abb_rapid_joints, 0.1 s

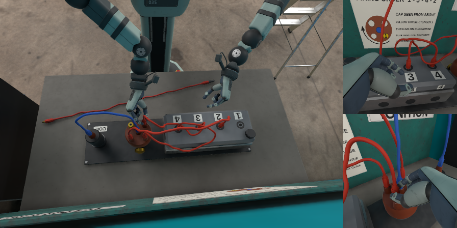R joints 118 11 46 101 55 39 72, 626 -95 168, 64 44 -63, 57 -82 0, 1, tips 12 32 104, 14 53 105, 6 38 52, -9 37 46. L joints 126 50 34 113 4 15 -5, 568 154 183, 20 -74 -65, -96 -26 0, 14, tips 13 -20 104, 13 -58 105, 5 -36 62, -9 -33 55. Torso joints 713. Base. Camera 869 -65 829, -37 10 -92, 9 99 7
T_ROB_R: MoveAbsJ [118.1,11.3,46.4,101.4,55.4,39.1,71.7], vmax, fine, tool0;
T_ROB_R: g_MoveTo 0.8;
T_ROB_R: Set_thumb [12.3,32.0,103.8];
T_ROB_R: Set_index [13.9,53.1,104.7];
T_ROB_R: Set_middle [5.7,37.7,52.2];
T_ROB_R: Set_ring [-8.8,36.5,46.4];
T_ROB_L: MoveAbsJ [126.5,50.4,33.5,113.2,3.6,14.7,-4.7], vmax, fine, tool0;
T_ROB_L: g_MoveTo 14.4;
T_ROB_L: Set_thumb [12.7,-20.3,104.2];
T_ROB_L: Set_index [12.8,-58.4,105.4];
T_ROB_L: Set_middle [5.3,-36.3,62.2];
T_ROB_L: Set_ring [-8.7,-33.3,54.9];
Set_torso [712.6];
Set_base [0.0,0.0,0.0];

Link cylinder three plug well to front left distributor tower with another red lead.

T_ROB_R: MoveAbsJ [116.6,10.6,45.9,100.9,55.0,40.0,72.1], vmax, fine, tool0;
T_ROB_R: g_MoveTo 0.0;
T_ROB_R: Set_thumb [17.0,62.3,87.0];
T_ROB_R: Set_index [18.7,22.8,88.7];
T_ROB_R: Set_middle [5.7,38.0,52.7];
T_ROB_R: Set_ring [-9.0,35.8,47.0];
T_ROB_L: MoveAbsJ [126.4,50.3,33.6,113.0,3.6,14.5,-4.6], vmax, fine, tool0;
T_ROB_L: g_MoveTo 14.5;
T_ROB_L: Set_thumb [12.9,-20.1,104.1];
T_ROB_L: Set_index [12.6,-58.1,105.4];
T_ROB_L: Set_middle [5.3,-36.3,62.3];
T_ROB_L: Set_ring [-8.8,-33.5,54.7];
Set_base [-0.1,-0.1,0.0];
